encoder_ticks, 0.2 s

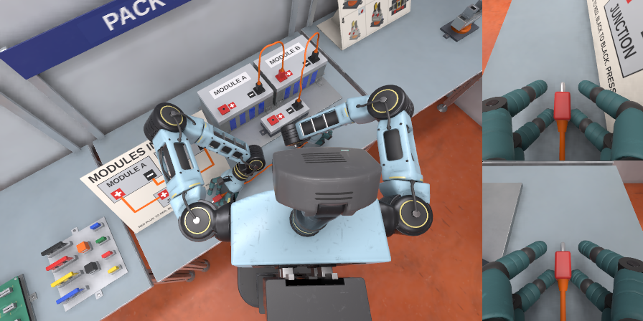R joints 101 9 -132 102 -111 93 66, 468 -170 39, 39 -65 -65, -85 -52 1, 33, tips 19 -24 131, 19 25 131, -19 16 130, -19 -15 130. L joints 101 26 -135 127 -77 91 124, 213 242 39, -39 63 -67, 85 52 0, 33, tips 19 24 131, 19 -24 131, -19 -15 130, -19 15 130. Torso joints 712. Base. Camera -47 106 1012, 38 4 -92, -2 -100 -6
3195,2147,550,3212,787,3104,2794,33,19,-24,131,19,25,131,-19,16,130,-19,-15,130,3195,2347,516,3496,1176,3081,3461,33,19,24,131,19,-24,131,-19,-15,130,-19,15,130,712,0,0,2048

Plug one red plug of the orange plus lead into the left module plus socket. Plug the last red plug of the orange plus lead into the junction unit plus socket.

3271,2228,612,3258,848,3091,2719,33,19,-25,131,19,24,131,-19,-3,121,-19,4,121,3315,2456,551,3599,1193,3102,3424,33,19,24,131,19,-24,131,-19,3,122,-19,-4,121,712,0,0,2048
